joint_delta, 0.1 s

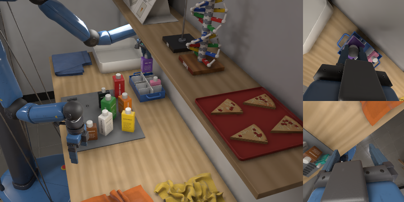R joints 13 4 110 0 -114 -13, 439 -298 195, 0 0 -100, 0 -100 0, 94. L joints 37 35 66 -6 -88 23, 553 600 211, 12 22 -97, 87 -50 0, 31. Torso joints 775. Base. Camera 869 -1129 1133, -12 80 -59, 98 18 4

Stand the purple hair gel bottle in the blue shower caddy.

R501499501500500499500 L497516463497524509469 B500500500
